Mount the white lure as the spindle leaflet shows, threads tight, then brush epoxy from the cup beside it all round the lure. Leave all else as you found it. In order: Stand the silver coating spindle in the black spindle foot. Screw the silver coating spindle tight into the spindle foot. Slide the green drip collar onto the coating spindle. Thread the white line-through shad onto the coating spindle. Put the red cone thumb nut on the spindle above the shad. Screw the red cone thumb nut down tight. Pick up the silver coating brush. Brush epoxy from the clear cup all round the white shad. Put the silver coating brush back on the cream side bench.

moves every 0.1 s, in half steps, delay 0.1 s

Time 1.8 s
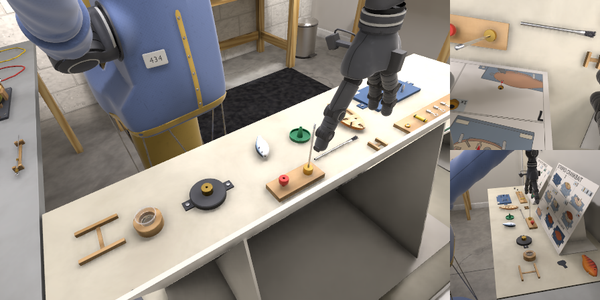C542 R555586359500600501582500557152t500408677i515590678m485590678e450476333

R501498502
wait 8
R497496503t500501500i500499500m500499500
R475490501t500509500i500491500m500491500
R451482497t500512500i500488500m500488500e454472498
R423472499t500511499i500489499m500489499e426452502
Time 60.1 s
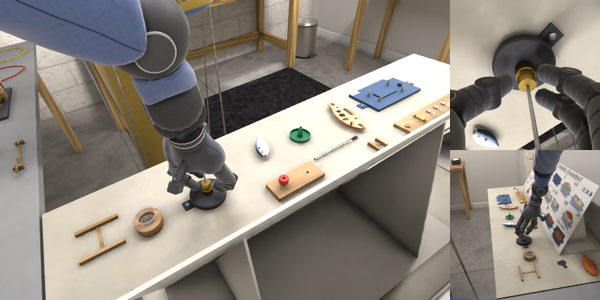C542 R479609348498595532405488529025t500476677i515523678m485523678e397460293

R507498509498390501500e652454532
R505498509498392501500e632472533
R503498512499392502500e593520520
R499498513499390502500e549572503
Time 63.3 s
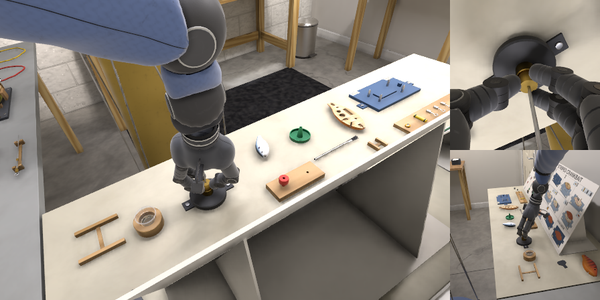C542 R479609348494595530403487522008t500484676i515514677m485516677e398474292

R490496503499610498500e366540511
R489496505499610498500e378542516
R491496507499606498500e403532517
R492496508499602498500t500523489i500484493m500483493e421528516
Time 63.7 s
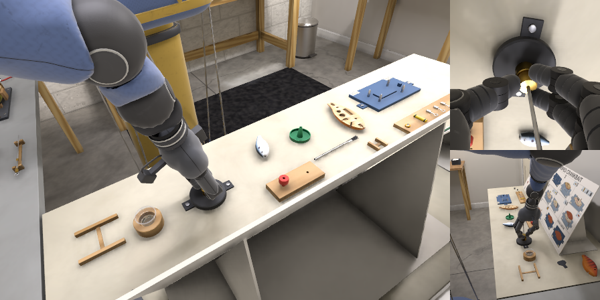C542 R479609348516595526441487580008t500484676i515513677m485516677e372482294

R494496508498596499500e447528513
R494496510498590499500e469524509
R496498509498584499500e493520504
R498498509499578498500e508514500
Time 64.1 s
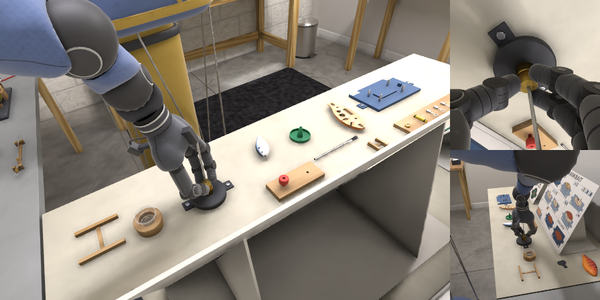C542 R478609348530595506517488598008t500484676i515514677m485516677e362488296

R498496509500574500500
R498496509498566501500
R500498508498560501500
R500498508498560501500
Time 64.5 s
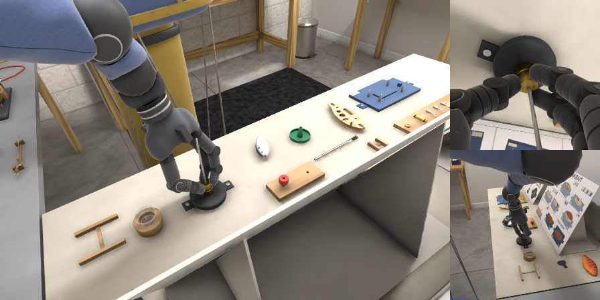C542 R477609349530595491564488576008t500485676i515514677m485516678e368490295

R502496508498560501500t500521490i500484494m500483493e584494489
R502498508498560501500e597490491
R504498507498558501500e602488494
R504498507498560501500e616480498
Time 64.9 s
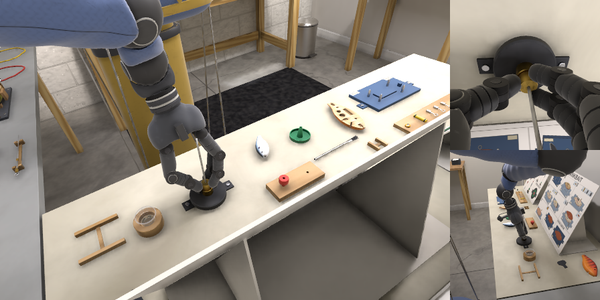C542 R477609349524595479590487543008t500484676i515513677m485516678e385490293

R506498507499562502500i500487494e637454501
R507498504499560502500t500520490m500481492e643430507
R507498502499560502500i500490495e637424515
R506496500499560502500i500492496e629424522
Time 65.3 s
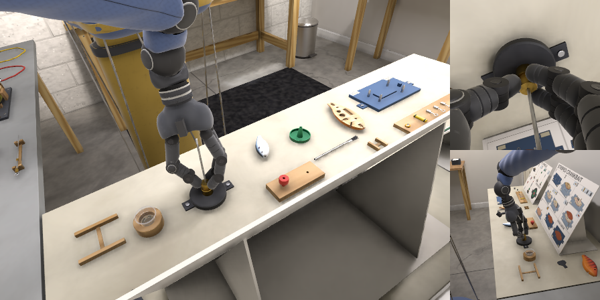C542 R477610351513595472599487501007t500484676i515510676m485519678e411482293

R506496498499554502500t500521490m500479491
R503496497498534501500t500521490m500477491
R499496496498512501500
R499496496
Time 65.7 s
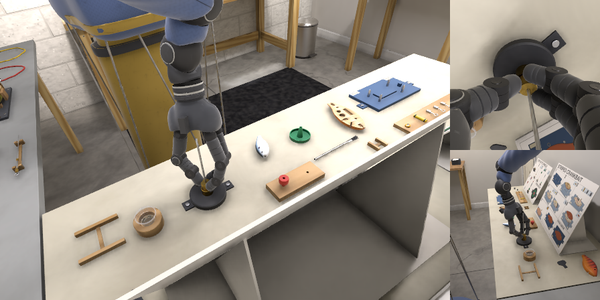C542 R478610351503595469595488471006t500485676i515507675m485519678e430472297

hold
Rt500514494i500497499m500484494
Rt500503499i500499500m500496499
Rt500499500i500501500m500501500
Rt500498500i500503500m500502500
Rt500497500i500505500m500503500
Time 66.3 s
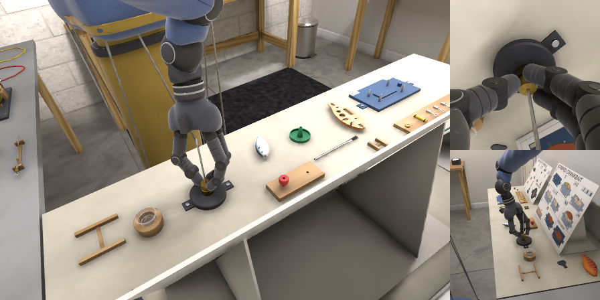C542 R478610351503595469595488471008t500483676i515507675m485520678e431472297

Rt500495500i500510501m500505500
Rt500490500i500518503m500508500
Rt500492500i500522504m500504500
Rt500496500i500522504m500500499
Rt500499500i500506501
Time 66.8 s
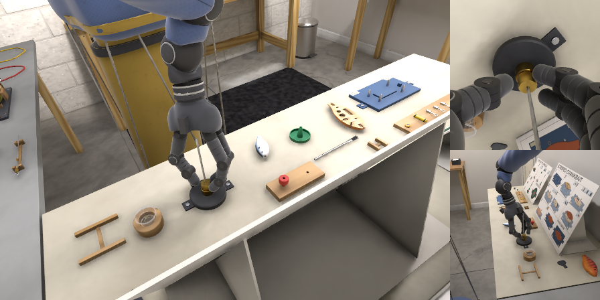C542 R478609350503595469595488471024t500475676i515517676m485527678e431472297

Ri500498500m500498500
hold
R502490506e496492499
R502472508e514454506
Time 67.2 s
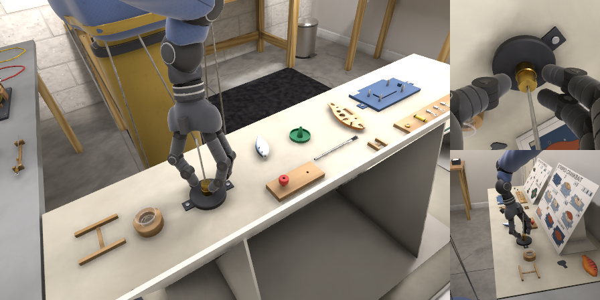C542 R478610350502595468595488471031t500473676i515527678m485526678e431472297

R502450508i500499500e520422511
R504432507e505422509
R503424510e489430505
R503420510e480436504
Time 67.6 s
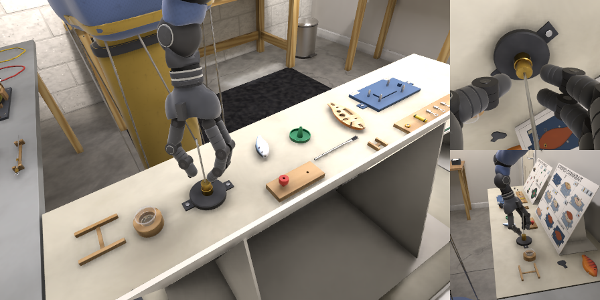C542 R478603351503595468595488471030t500473676i515526678m485525678e435459299

R502416508e468448499
R502418508
R505418511
R507422519
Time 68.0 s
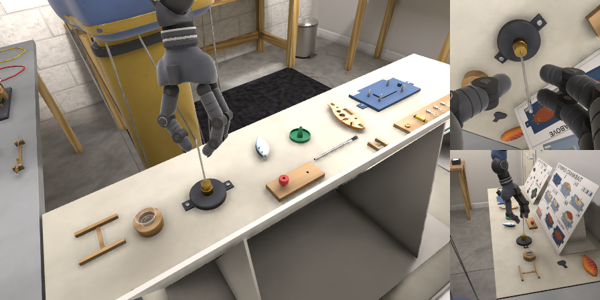C542 R478583352503595468595488471030t500473676i515526678m485525678e432446300

R510432528
R512454534e513476511
R514474534501500502500e503540489
R508488521e490558480
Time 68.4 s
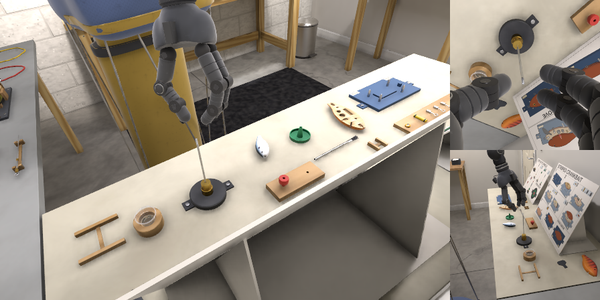C542 R479570356503595468595487471030t500473676i515526678m485525678e434435304

hold
hold
hold
hold
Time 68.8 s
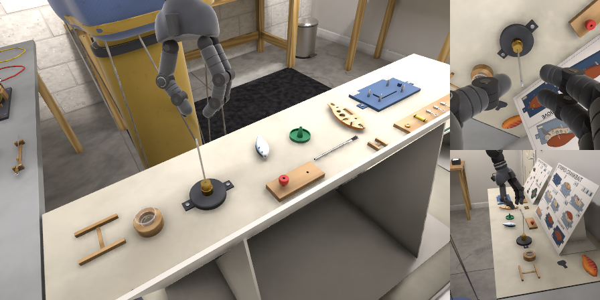C542 R480569359502595469595488471030t500473676i515526678m485525678e433442302

hold
B496500497
B483501490
B468502481
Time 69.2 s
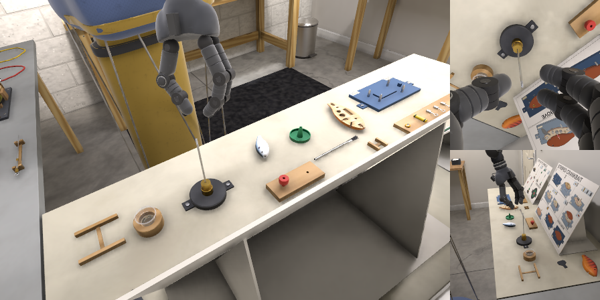C542 R481569360502595469595488471030t500473676i515526678m485525678e433442302

B457502474
B453502472
R502498506 B458502475
B470501482
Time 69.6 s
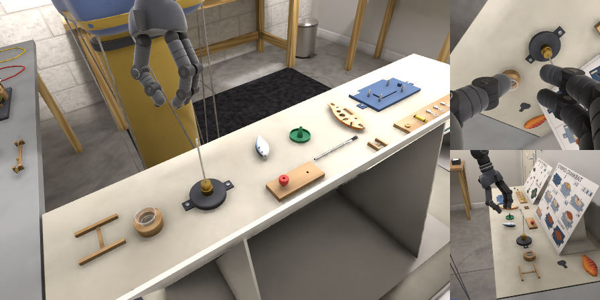C542 R463568372500595468593488465030t500473676i515526678m485525678e413441317

B486501492
hold
hold
hold
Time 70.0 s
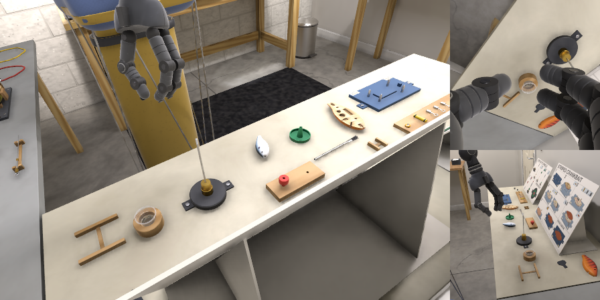C542 R456569377499595468592488462030t500473676i515525678m485525678e403442324

hold
hold
hold
hold
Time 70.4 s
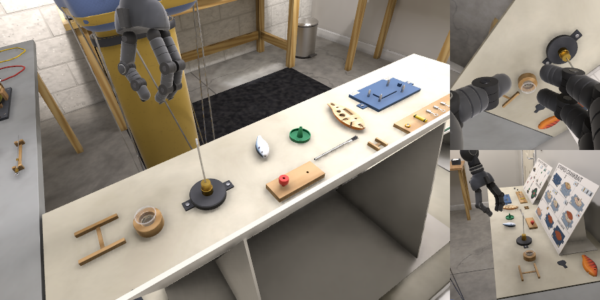C542 R456569377499595469592488462030t500473676i515525678m485525678e404442324

hold
hold
R504498505
R523506508502500499500e512478507
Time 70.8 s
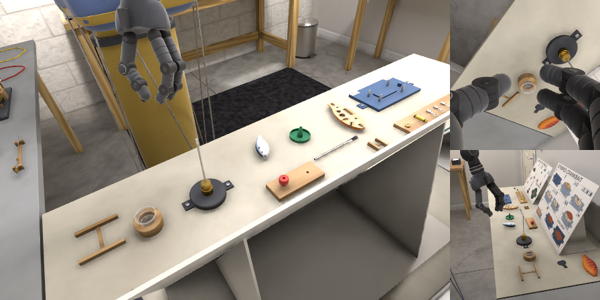C542 R456569376499595469592488462030t500473676i515525678m485525678e404442324

R549516511504500501500e544450523
R579528515508498500500e563446532
R599536520512498499500e561486524
R609540519514498498500e550532509
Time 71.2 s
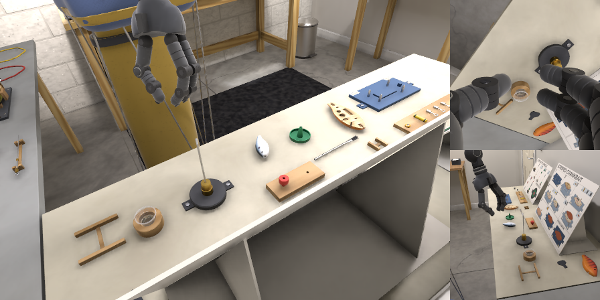C542 R463572378499596471592489462030t500473676i515525678m485525678e415434329

R611544519514498498500e546554500
R614546520514498498500e553558504
R614544522514498498500e554558508
R617544523514498498500e555560511
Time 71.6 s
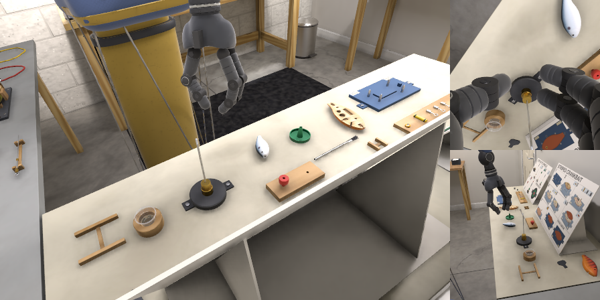C542 R486581382499598479592493462030t500473676i515525678m485525678e429441332

R615544524512498499500e553558512
R617544523513500496500e557560519
R614544522513500496500
R609544519512498497500
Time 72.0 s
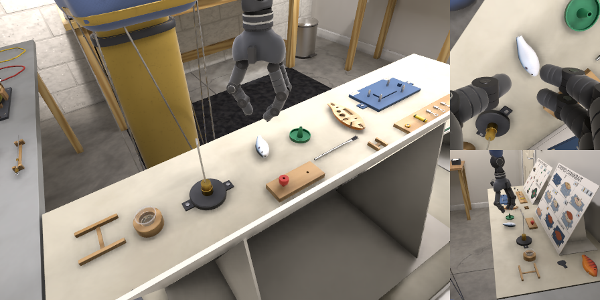C542 R514592387499600490593498462030t500473676i515525678m485525678e443453336

R599540518512498497500e553552527
R579530515510500497500e539540520
R555518511
R527508507501500498500
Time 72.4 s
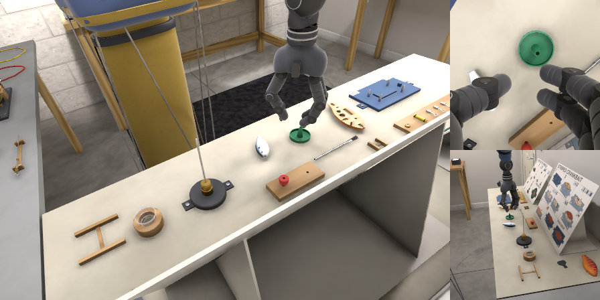C542 R533600390499600498593500463030t500473676i515525678m485525678e455463342

R507502504
hold
hold
hold
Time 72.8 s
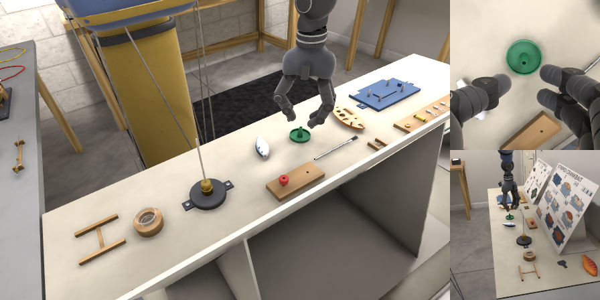C542 R539602391500600500593500463030t500473676i515525678m485525678e456465343

hold
R500516508t500504500i500496500m500495500
R501536512
R501542512t500501500i500499500m500499500
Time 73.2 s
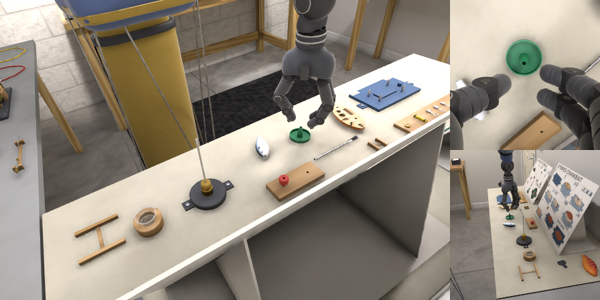C542 R539604391500600500593500463028t500474676i515525678m485524678e457466343

R502536508t500505499i500496499m500495499
R502530506t500502500i500498500m500499500
R499524504t500505498i500496499m500495498
R499512502t500499501i500500501m500501501
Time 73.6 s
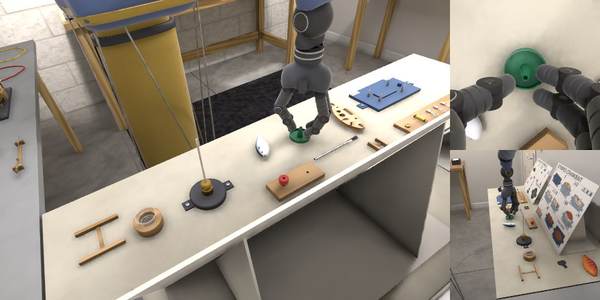C542 R539611393500600500593500463021t500478676i515521677m485520678e458473344

Rt500499501m500501501
Rm500502501
hold
Rt500504500i500495500m500495500
Rt500505500i500494500
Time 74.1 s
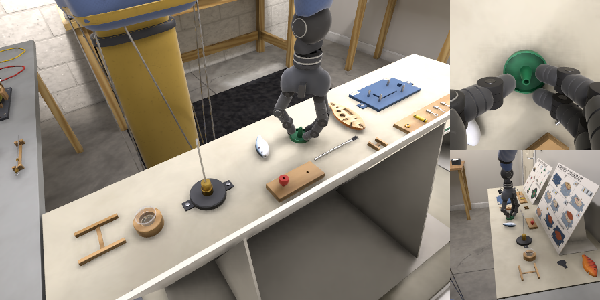C542 R539614393500600500593500463020t500478677i515521678m485520678e458474344

Rt500505500i500494500m500494500
Rt500505500i500494500m500494500
Rt500505500i500494500m500494500
Rt500505500i500494500m500494500
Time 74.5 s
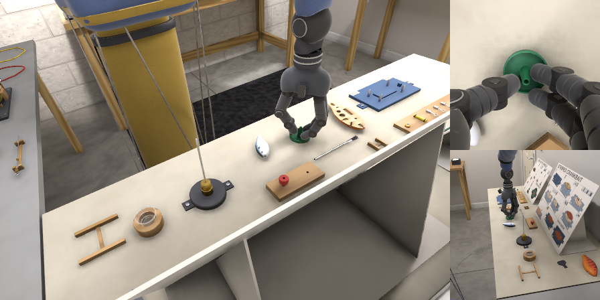C542 R539614393500600500593500463008t500484677i515514678m485514678e458474344

Rt500501500i500499500m500497500
Rt500503498i500497498m500498498
Rt500506497i500495497m500497498
Rt500507497i500493497m500496498
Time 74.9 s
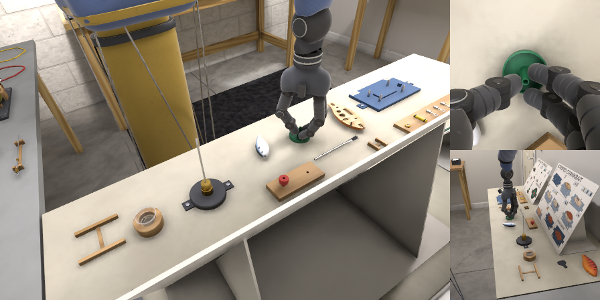C542 R539614393500600500593500463002t500486677i515512679m485509678e458474344

R501496502
R501480502t500506498i500493497
R498462499i500492497m500498499
R482448486
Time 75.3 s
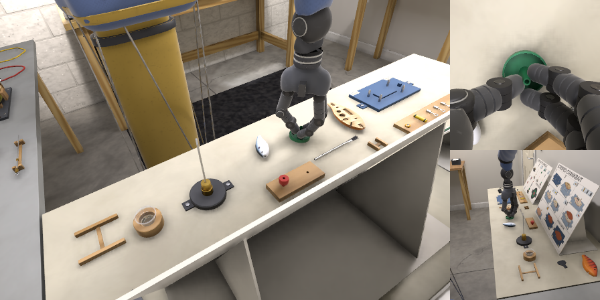C542 R539613393500600500593500463000t500488676i515512678m485505676e458473344

R460442470e452456470
R435436448e428448458
R421432435e404444448
R416428430502500501500e397442452
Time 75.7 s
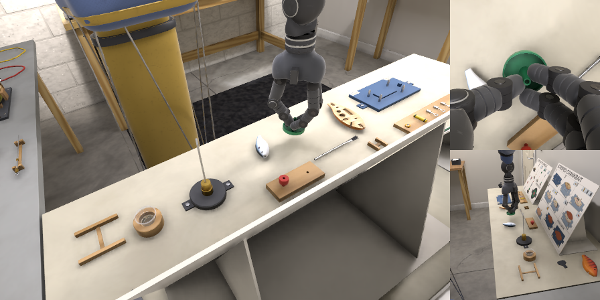C542 R531601386500600499593499463000t500489676i515512678m485505676e448464338

R416428430e394446457
R418426432e394444463
R419426434e394444470
R418430432e393450476
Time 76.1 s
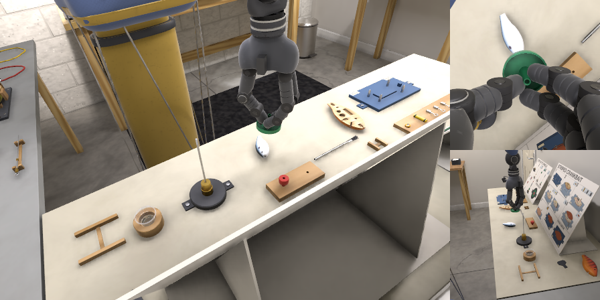C542 R513586371501600500593499463000t500489676i515512678m485504676e425451328

R413434429e386450480
R410442426e385458484
R410452424e382470486
R410468426e389480490
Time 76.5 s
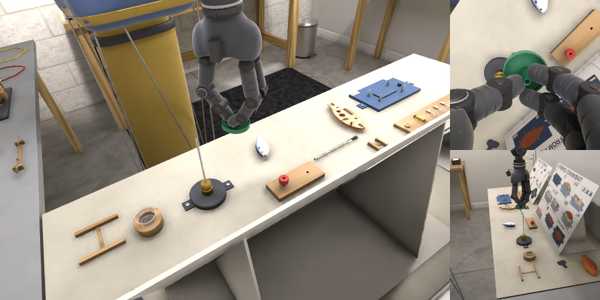C542 R497574357501600500593499463000t500489676i515512678m485504676e401440324

R416482430e400490493
R435494448e428504495
R456502462e451506497
R479502483
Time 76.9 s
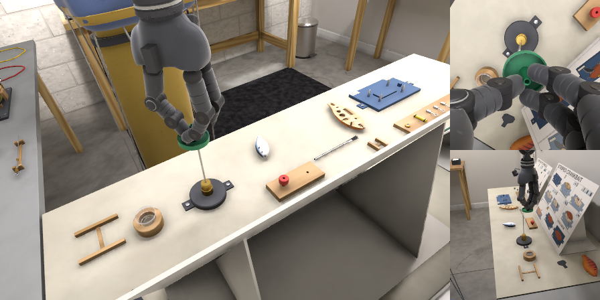C542 R477568340501600501593500463000t500489676i515512678m485504676e379437322

hold
hold
hold
R506500515499500498500
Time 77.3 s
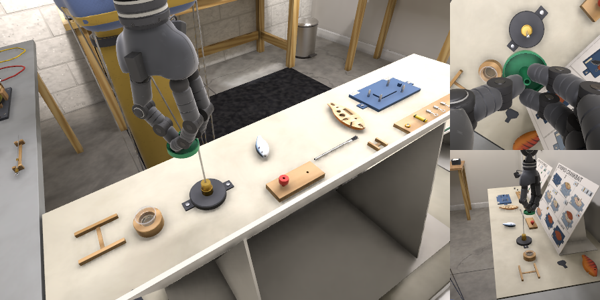C542 R474569338500600500593500463000t500489676i515512678m485504676e376438322

R510502528498500494500
R512504536500500494500
R513504538500500494500
R512504534500500494500
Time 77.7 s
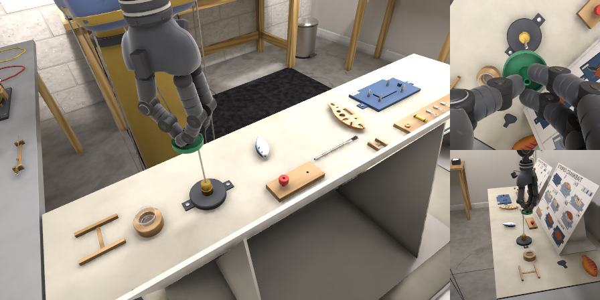C542 R475569342503600500593497463000t500489676i515512678m485504676e376439322

R510504528501500496500
R507504517
R502504508
R501504504499500498500
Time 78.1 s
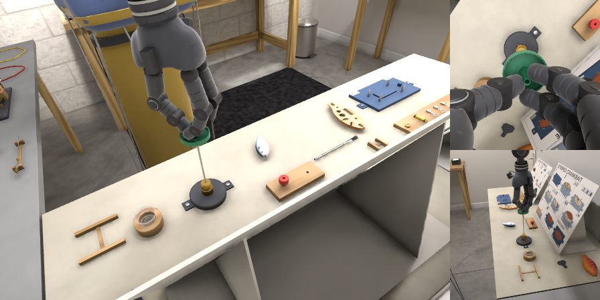C542 R477571347506600500593495463000t500489676i515512678m485504676e377441322

R501504504
R501504504
R501504502
R501506502
